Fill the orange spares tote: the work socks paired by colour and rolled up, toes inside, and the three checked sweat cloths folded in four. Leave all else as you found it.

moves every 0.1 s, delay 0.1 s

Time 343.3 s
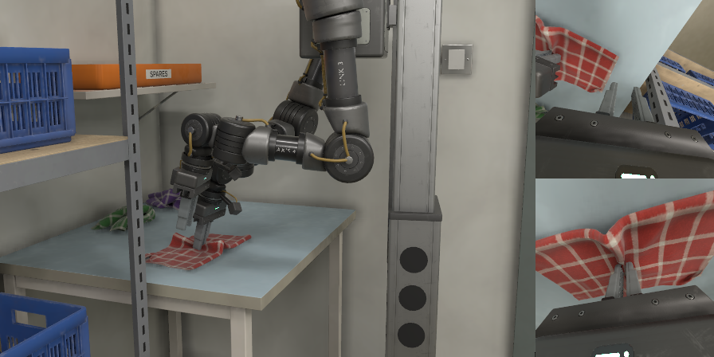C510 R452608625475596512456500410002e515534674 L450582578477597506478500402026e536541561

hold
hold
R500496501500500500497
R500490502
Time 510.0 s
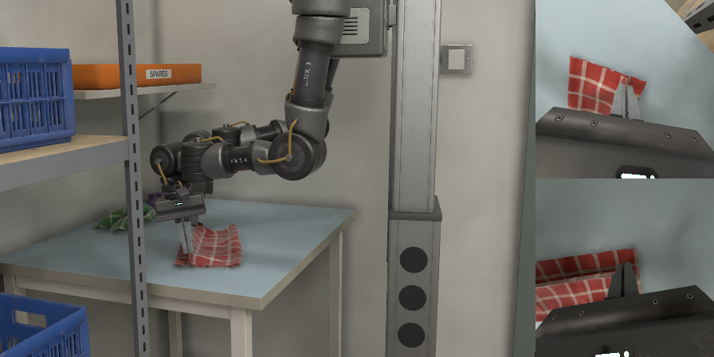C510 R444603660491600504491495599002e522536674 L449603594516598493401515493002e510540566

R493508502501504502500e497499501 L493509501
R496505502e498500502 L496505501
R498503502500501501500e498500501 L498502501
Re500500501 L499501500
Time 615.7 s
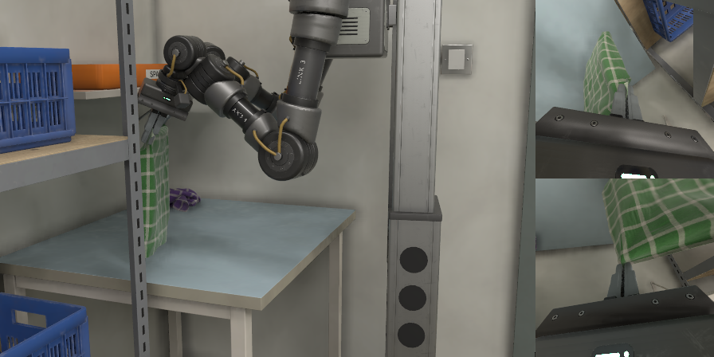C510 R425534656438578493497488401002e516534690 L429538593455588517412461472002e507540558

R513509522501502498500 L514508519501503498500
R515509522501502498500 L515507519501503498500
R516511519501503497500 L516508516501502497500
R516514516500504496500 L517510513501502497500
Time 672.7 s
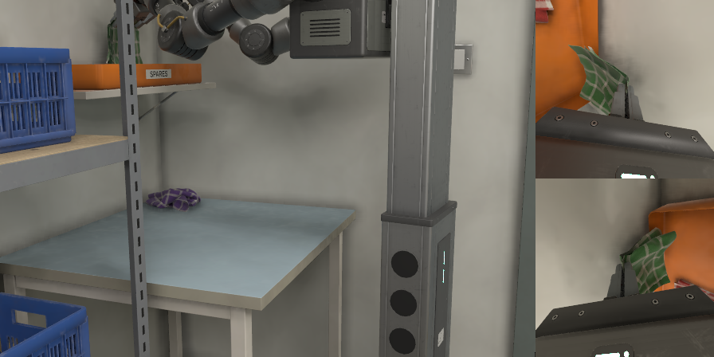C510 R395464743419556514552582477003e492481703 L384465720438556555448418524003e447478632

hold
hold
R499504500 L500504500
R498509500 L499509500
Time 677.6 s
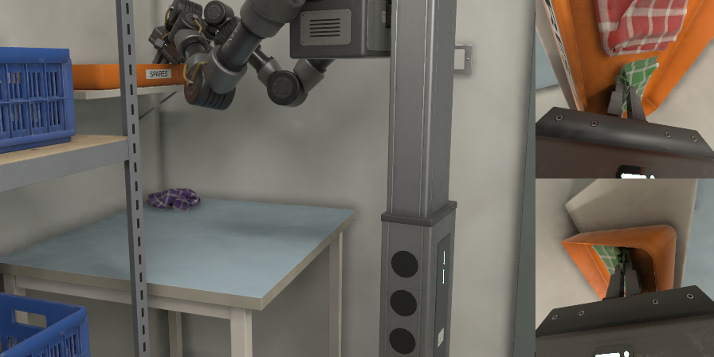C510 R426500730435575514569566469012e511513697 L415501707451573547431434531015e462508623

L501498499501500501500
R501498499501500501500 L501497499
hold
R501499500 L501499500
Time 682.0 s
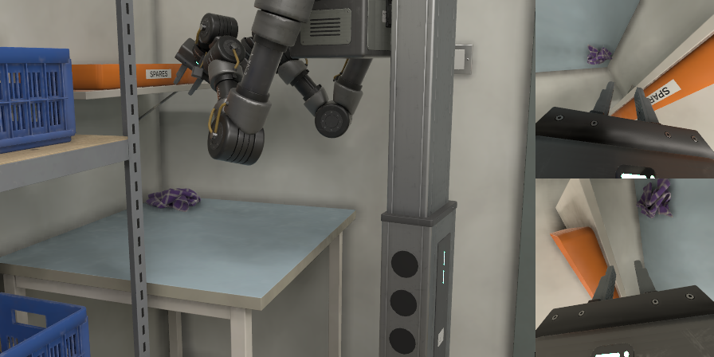C510 R456514714429567521564574478034e546535693 L442514661452565559419441499036e480536578

R501552498501496490500 L509543483498493491500
R502552499501497490500 L510543483498492491500
R502550499500497491500 L510541484498492492500
R502542500500497492500 L508534486499494493500
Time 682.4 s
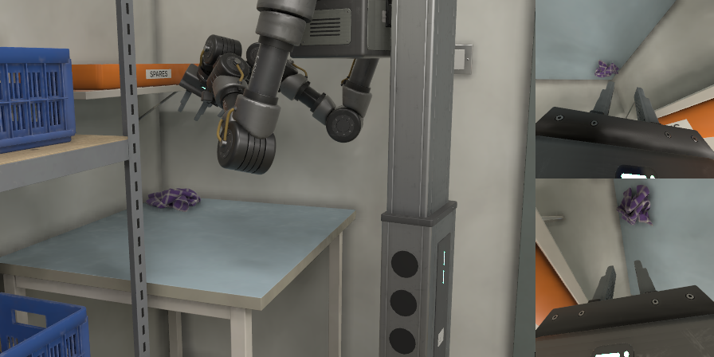C510 R456532713437575518573566482034e551537691 L445529655454571553414450493036e485538569

R501531500500498494500 L506527489499496495500
R500520500501499496500 L504517493499497496500
R501512500501499498500 L502510496
R500505501500499499500
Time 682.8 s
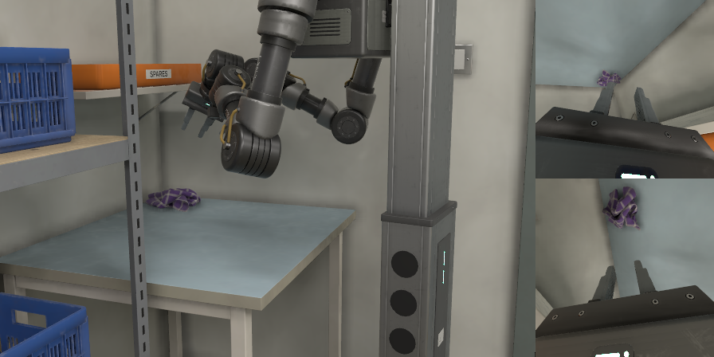C510 R457543713442580517578560484034e555538691 L447538651456575549411456488036e488538560

L501502500
hold
hold
hold
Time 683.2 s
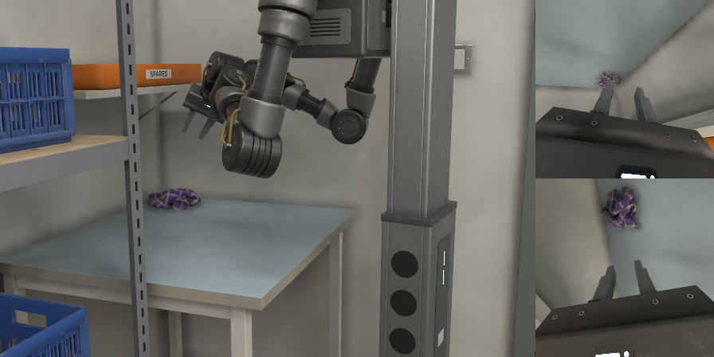C510 R457544713442580517579560484034e555538689 L447539651456575549411456488036e488538559

R500501500 L500501501
R501507500e501507504 L500506500e499507500
R501515500e501516503 L500515500e499516500
R500523500e501523502 L500523499e499523500
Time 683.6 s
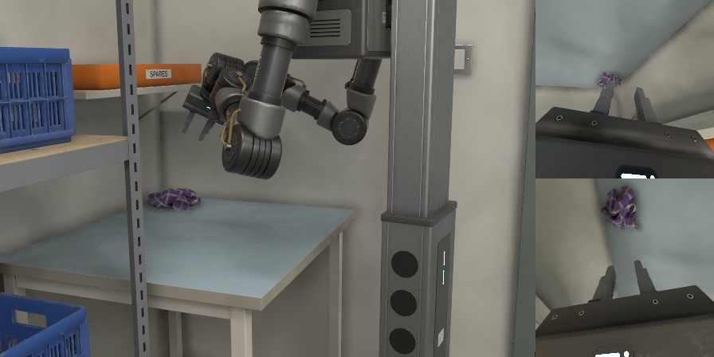C510 R457547713442580517578560484034e555541690 L447542651456575549411456488036e488540559

R499528500e502525500 L500528500e499524497
R499528500e502524500 L500528500e499523497
R501526500e502524500 L501526500e499523498
R501524500e501523500 L501524500e500523500
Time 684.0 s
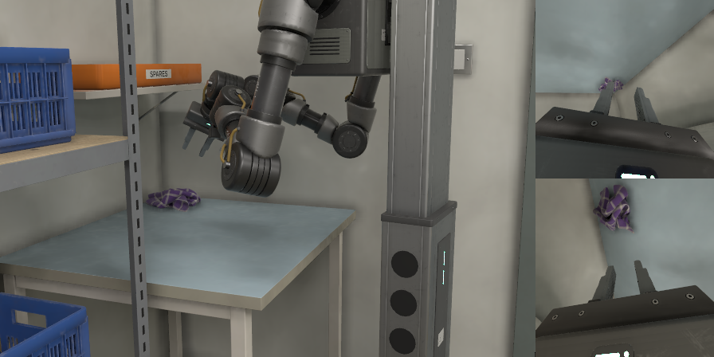C510 R457557713442580517578560484034e556550690 L447553651456575549411456488036e487550558

R501523500e500523500 L500522500e500523501
R500523500e500523500 L500523500e500523501
R499522500e500523500 L500522500e500523501
R500521500e499523500 L500522500e500523501
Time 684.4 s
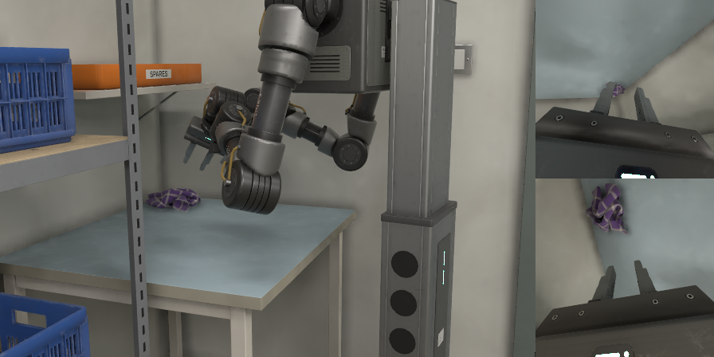C510 R457567713442580517578560484034e556559690 L447562651456575549411456488036e487559558

R500517500e497522501 L500517500e501524504
R500511500e497516501 L500510500e501518505
R500504500e498507500 Le500508504
Re500501500
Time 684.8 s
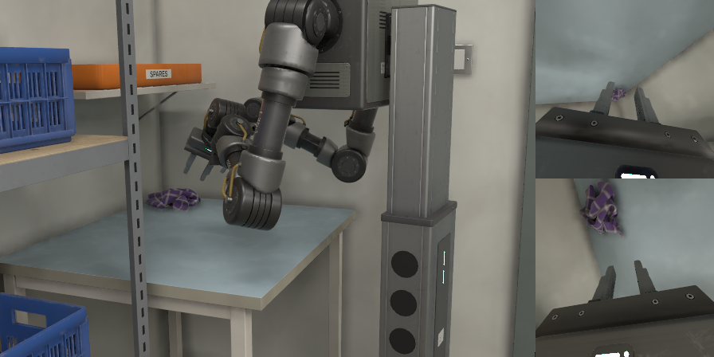C510 R457571713442580517579560484034e555566690 L447566651456575549411456488036e488566560

hold
hold
hold
R494505503501499498500
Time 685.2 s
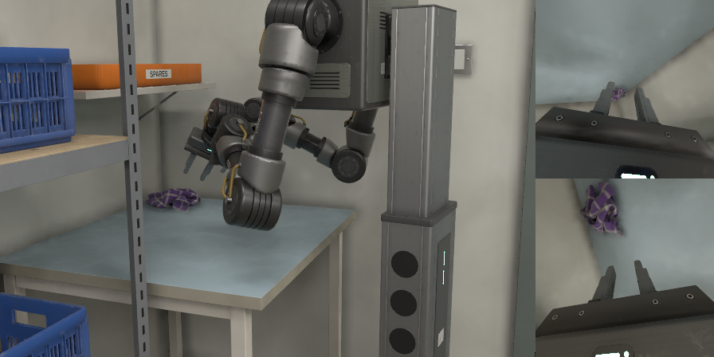C510 R457571713442580517578560484034e555566690 L447566651456575549411456488036e487565559

R488509506502497495500
R479516510504495491500
R474520513504493489500
R471523515505493488500
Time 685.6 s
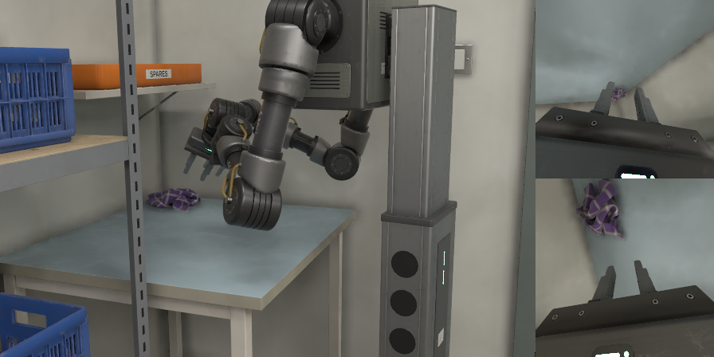C510 R450577717450585517585552492034e547563694 L447566651456575549411456488036e487565559

R471522515505493488500
R474519514505492487500
R477517513504492485500
R478516512504492484500
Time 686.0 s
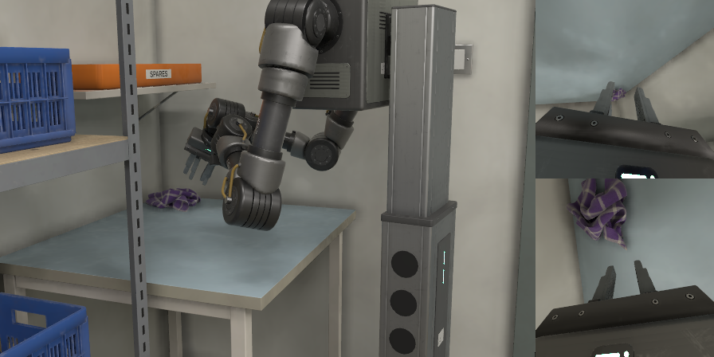C510 R440584722462591518592539502034e537558698 L447566651456575549411456488036e487565559

R479515512505493484500
R483512511504494487500
R488509509503496491500
R493506505502497494500
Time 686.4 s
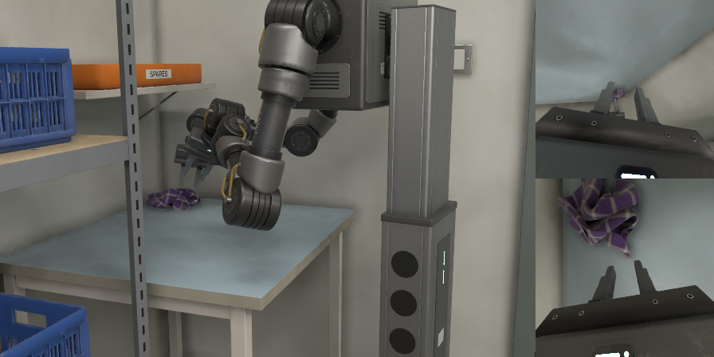C510 R433590726479596521597519512034e522548704 L447566651456575549411456488036e487565559

R496503502
R498501501
R499500500500500500500
hold
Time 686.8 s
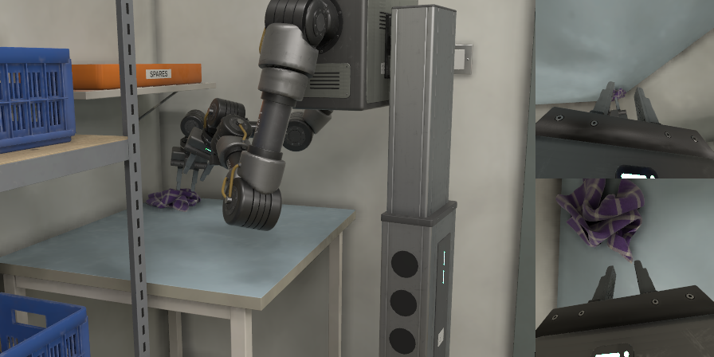C510 R431591727482596522598515515034e518544705 L447566651456575549411456488036e487565559

hold
hold
R501501499502498500500
R502503498505496500500
R503505497508494501500
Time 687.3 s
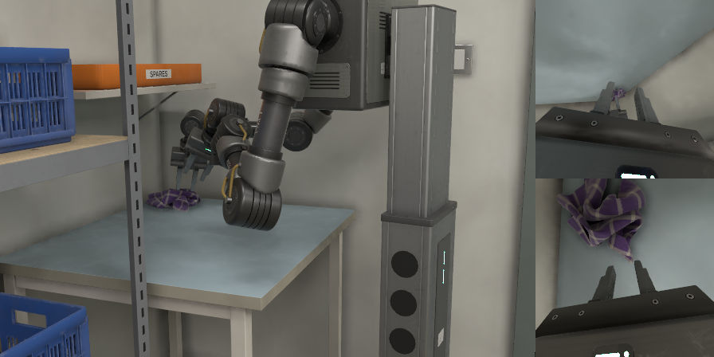C510 R431591727482595524597514518034e518544705 L447566651456575549411456488036e488565559

R504506495510492502500
R504506495512491502500
R504506494512491502500
R504506494512491502500
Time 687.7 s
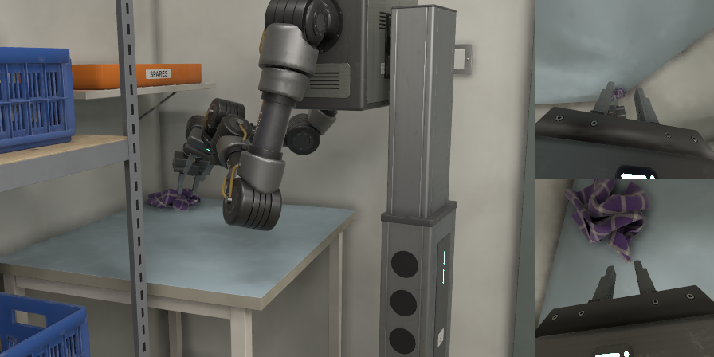C510 R433594725476590536594513530034e523547709 L447566651456575549411456488036e488565559

R504506493511491502500
R504506494511491502500
R503506494512491502500
R503506494512491502500
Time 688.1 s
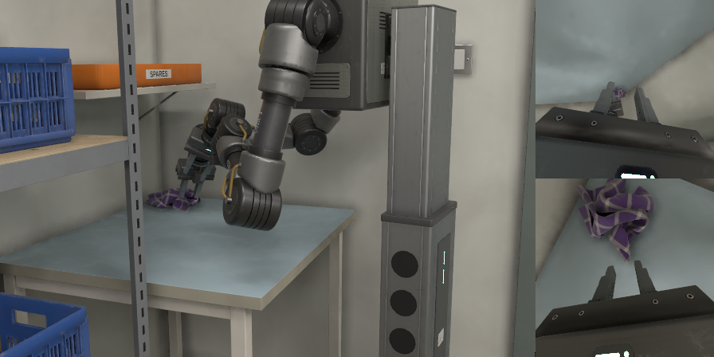C510 R434596722469583546590510543034e527547715 L447566651456575549411456488036e488565559

R502506495512491502500
R500511500512492502500
R498514507512493502500
R497514509510494501500
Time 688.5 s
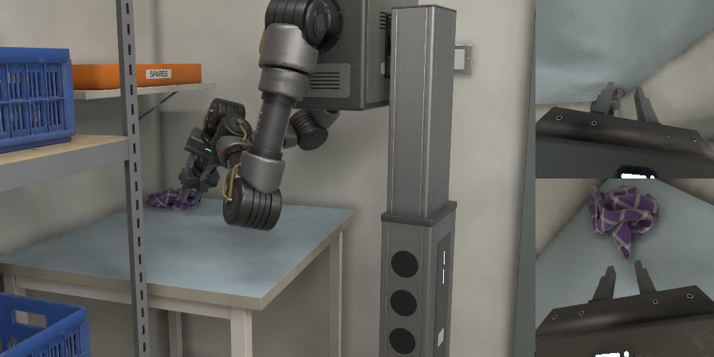C510 R434600722461573555584504554034e526543721 L447566651456575549411456488036e488565559

R497510507508496501500
R498506504505497501500
R499503502503498501500
hold
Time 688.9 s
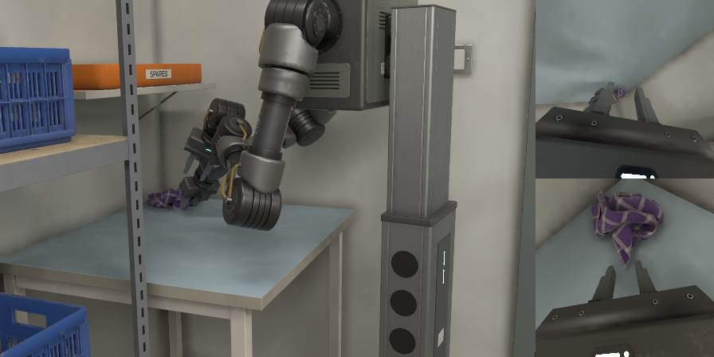C510 R433603724457568559581500558034e524541722 L447566651456575549411456488036e487565559

hold
hold
R498502502
R497504504
R495506506
